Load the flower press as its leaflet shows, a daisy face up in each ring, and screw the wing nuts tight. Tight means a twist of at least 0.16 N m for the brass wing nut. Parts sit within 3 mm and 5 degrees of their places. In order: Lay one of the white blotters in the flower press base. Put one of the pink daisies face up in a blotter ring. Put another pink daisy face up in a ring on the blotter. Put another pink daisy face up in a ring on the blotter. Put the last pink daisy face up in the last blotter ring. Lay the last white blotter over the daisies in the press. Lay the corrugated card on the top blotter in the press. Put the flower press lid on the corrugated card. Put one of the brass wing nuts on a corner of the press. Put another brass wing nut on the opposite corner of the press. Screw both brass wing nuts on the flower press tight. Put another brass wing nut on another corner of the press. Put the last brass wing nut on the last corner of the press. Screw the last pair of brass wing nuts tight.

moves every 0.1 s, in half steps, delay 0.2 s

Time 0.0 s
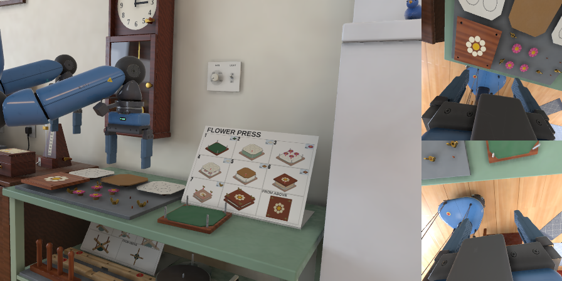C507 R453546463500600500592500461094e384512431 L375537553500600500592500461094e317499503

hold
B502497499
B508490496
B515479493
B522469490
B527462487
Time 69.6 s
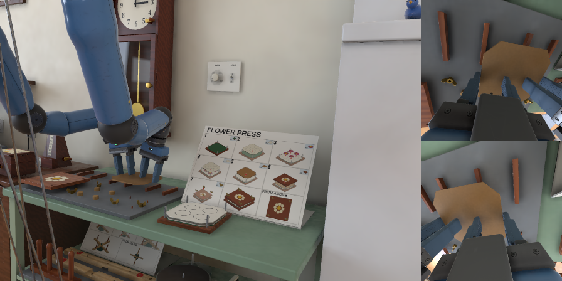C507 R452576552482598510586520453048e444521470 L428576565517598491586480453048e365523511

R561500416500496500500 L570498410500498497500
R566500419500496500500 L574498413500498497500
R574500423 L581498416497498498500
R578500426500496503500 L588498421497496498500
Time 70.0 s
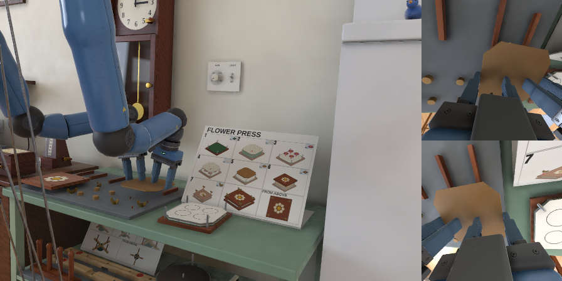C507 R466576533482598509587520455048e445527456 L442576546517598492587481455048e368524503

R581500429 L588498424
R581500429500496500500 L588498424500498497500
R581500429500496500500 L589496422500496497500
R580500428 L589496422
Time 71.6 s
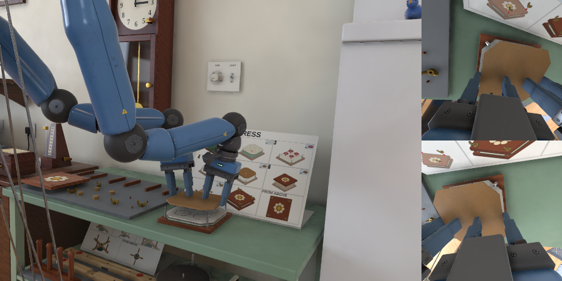C507 R509576496482598508589520460048e455527445 L485576507518598492589480460048e396511494

R494532501 L502528497
R493532500 L502528497
R496526499 L504524498
R498516499 L503514500
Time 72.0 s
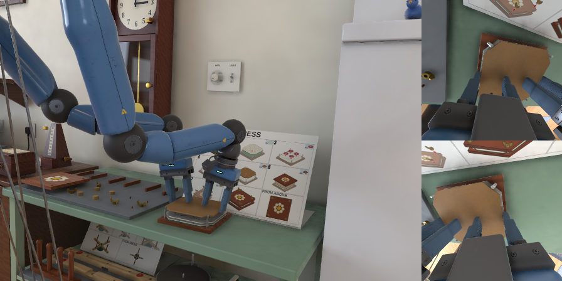C507 R509582496482598508589520460048e455528444 L484582507518598492590480461048e396511494

R502504497 L499502502
R505486496 L493484502
R504470498 L485470506500500500500
R485460506 L470462513
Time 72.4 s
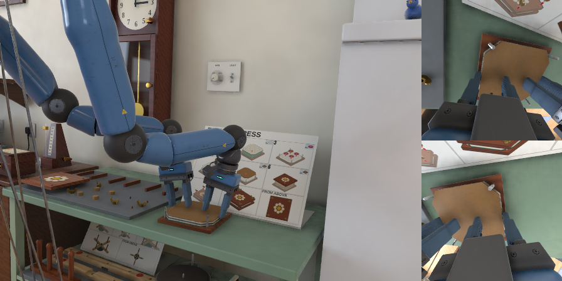C507 R509585495481598508589521460047e455528444 L484584507519598492590479461047e396511494

R462460517 L453460522
R434474531 L429474534500502500500
R414490540 L412490544
R406496544500502500500 L404500548
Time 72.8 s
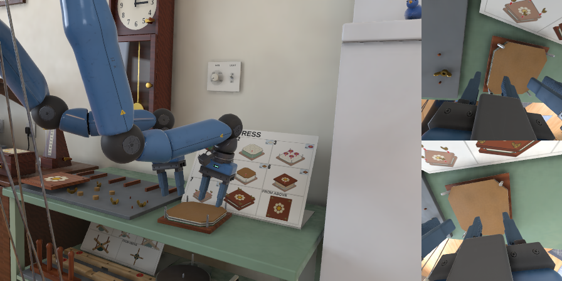C507 R504577498481598508589521460047e454528444 L476576511519598492589479460047e389516494

R405498543 L404500548499502502500
R405498543502502501500 L404500548
R406498544 L404500548500502500500
R406500544500502503500 L404500548
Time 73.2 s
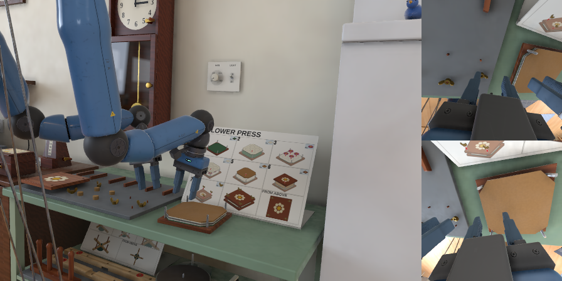C507 R483576508482598508589520459047e445530442 L455575521519598491589479459047e373524495

R405498546 L404500548
R403498545500502500500 L404500548500502503500
R403498545 L404500548
R405500546502502501500 L404500548502502501500
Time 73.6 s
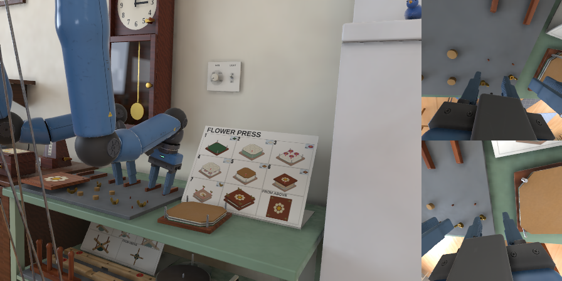C507 R460576519482598509588520458047e440530441 L431575533519598491588479458047e355529492

R405500546 L404500548500502500500
R405498546502502501500 L404500548
R408498546 L404500548502502501500
R407498547499502502500 L404500548
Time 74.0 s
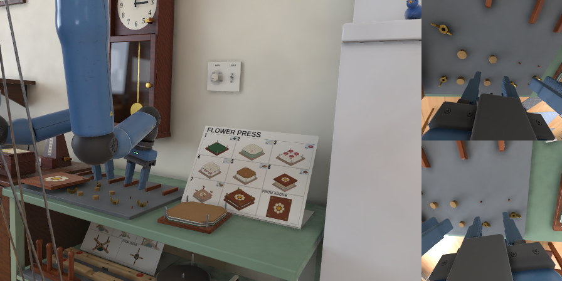C507 R441575528482598509588520457047e438530444 L412575542519598490588478457047e348530490

R405498546 L405500549500502503500
R405498546502502501500 L405500549
R405498546 L404500548
R405498546502502501500 L403500549500502500500
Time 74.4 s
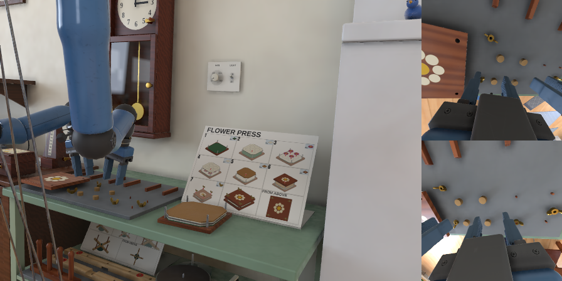C507 R420575538482598509587520455047e435528452 L391575553519598490587479455047e344531488

R406496544 L403500549
R405496546500502500500 L404500550502502501500
R407498547 L404500550500502503500
R410498542502502501500 L407500547500502503500
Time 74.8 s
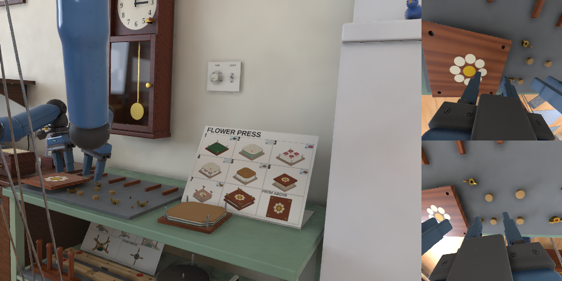C507 R399575548482598510587520454047e428524463 L369575563519598490586478454047e343531491

R417498540 L413498545
R437498530 L436498535
R461498518 L459500521
R484498508 L481500508
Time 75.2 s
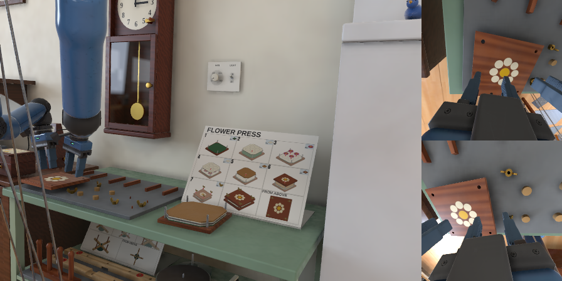C507 R379575557482598510586521453047e419517475 L350575573519598490586479453047e341529499

hold
L502498501
hold
hold
